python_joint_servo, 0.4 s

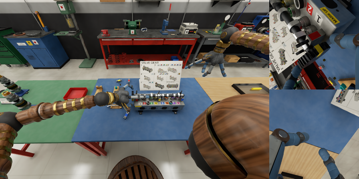R joints 93 106 -95 83 107 -87 31, 501 -795 258, 0 0 -100, 74 -67 0, 39, tips 0 -29 179, 145 0 158, 0 29 178, -140 0 163. L joints 34 76 -100 129 38 -47 75, 561 -177 144, 35 -73 -59, -67 24 -70, 100, tips 0 60 179, 145 0 158, 0 -60 179, -145 0 159. Torso joints 272. Base. Head -20 45. Camera 112 -32 699, 66 -24 -71, -35 -94 0
right.servo_j([1.623, 1.858, -1.659, 1.447, 1.865, -1.518, 0.537])
right.gripper.move(0.039)
right.move_thumb(0.000, -0.029, 0.179)
right.move_index(0.145, 0.000, 0.158)
right.move_middle(0.000, 0.029, 0.178)
right.move_ring(-0.140, 0.000, 0.163)
left.servo_j([0.590, 1.320, -1.738, 2.243, 0.666, -0.824, 1.305])
left.gripper.move(0.100)
left.move_thumb(0.000, 0.060, 0.179)
left.move_index(0.145, 0.000, 0.158)
left.move_middle(0.000, -0.060, 0.179)
left.move_ring(-0.145, 0.000, 0.159)
torso.move(0.272)
base.move(0.000, 0.000, 0.000)
head.move(-0.353, 0.789)

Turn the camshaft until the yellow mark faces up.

right.servo_j([1.623, 1.857, -1.659, 1.446, 1.865, -1.519, 0.536])
right.move_ring(-0.146, 0.000, 0.157)
left.servo_j([0.583, 1.309, -1.735, 2.243, 0.644, -0.840, 1.314])
left.gripper.move(0.094)
left.move_thumb(0.000, 0.055, 0.179)
left.move_index(0.146, 0.000, 0.158)
left.move_middle(0.000, -0.055, 0.179)
left.move_ring(-0.147, 0.000, 0.157)
